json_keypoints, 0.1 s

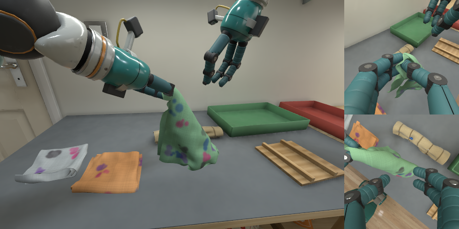R 536 -131 238, 13 29 -95, 65 -74 -14, 38, tips 0 -28 145, 12 27 147, -12 27 147. L 513 -14 214, 64 -61 -47, -69 -72 -1, 0, tips 0 6 146, 12 -4 148, -12 -6 148. Base. Head -4 24. Camera 200 -7 296, 91 -6 -41, -7 -100 0
{"right": {"points": [520.7, -166.0, 351.5, 516.9, -109.2, 242.0, 554.7, -152.0, 233.6], "thumb": [0.0, -28.0, 145.5], "index": [11.5, 26.7, 146.7], "middle": [-11.5, 26.9, 146.7]}, "left": {"points": [436.5, 59.5, 270.6, 506.1, -20.9, 214.0, 520.0, -6.5, 214.2], "thumb": [0.0, 6.3, 146.0], "index": [11.5, -4.3, 147.6], "middle": [-11.5, -5.7, 147.6]}, "base": [0.0, 0.0, 0.000], "head": [-0.070, 0.418]}

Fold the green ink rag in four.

{"right": {"points": [506.6, -183.2, 344.4, 509.5, -121.4, 237.5, 551.0, -161.2, 231.3], "thumb": [0.0, -28.0, 145.4], "index": [11.5, 26.7, 146.6], "middle": [-11.5, 26.6, 146.6]}, "left": {"points": [437.4, 57.2, 292.1, 502.9, -19.5, 226.3, 516.8, -5.1, 226.4], "thumb": [0.0, -17.3, 132.3], "index": [11.5, 14.9, 137.5], "middle": [-11.5, 13.7, 137.8]}, "base": [0.1, 0.2, 0.000]}
